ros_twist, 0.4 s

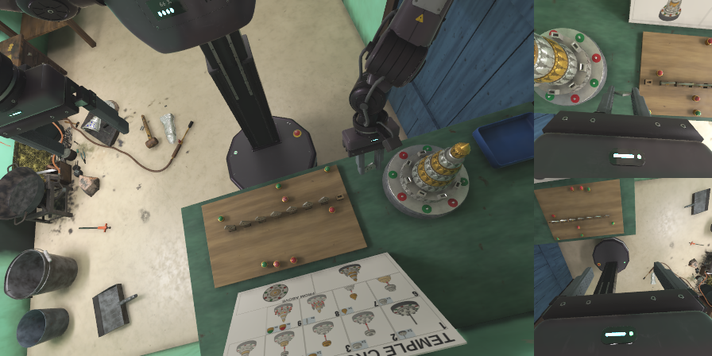R 362 -199 456, 0 0 -100, 0 -100 0, 110. L 444 286 127, 41 0 -91, -1 -100 0, 30. Base. Camera 640 101 778, -35 -10 -93, 23 95 -19

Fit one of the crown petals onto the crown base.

right_twist: {linear: {x: 0.001, y: 0.001, z: 0.000}, angular: {x: 0.00, y: 0.00, z: 0.00}}
right_gripper: {position: 0.110}
left_twist: {linear: {x: -0.034, y: 0.226, z: 0.053}, angular: {x: 0.01, y: -0.02, z: -0.04}}
left_gripper: {position: 0.000}
cmd_vel: {linear: {x: 0.000, y: 0.000}, angular: {z: 0.000}}
